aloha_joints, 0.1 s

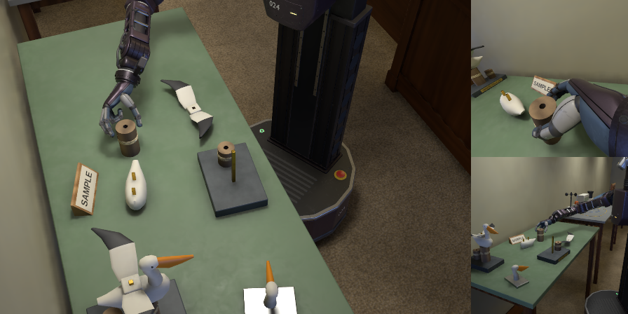R joints 53 50 -65 96 34 -34 102, 614 -134 879, 32 72 -62, 91 -41 0, 59, tips 13 4 105, 20 76 105, 5 76 105, -8 34 55, -18 33 50. Torso joints 612. Base. Camera 1177 663 1875, -51 -40 -76, -62 79 0
[0.925, 0.864, -1.129, 1.680, 0.599, -0.587, 1.783, 0.74, 0.013, 0.004, 0.105, 0.020, 0.076, 0.105, 0.005, 0.076, 0.105, -0.008, 0.034, 0.055, -0.018, 0.033, 0.050, 0.612, 0.000, 0.000, 0.000]

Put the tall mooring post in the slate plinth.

[0.910, 0.843, -1.125, 1.661, 0.575, -0.582, 1.789, 0.79, 0.013, 0.001, 0.104, 0.020, 0.077, 0.105, 0.005, 0.078, 0.105, -0.008, 0.034, 0.056, -0.018, 0.033, 0.050, 0.612, 0.000, 0.000, 0.000]
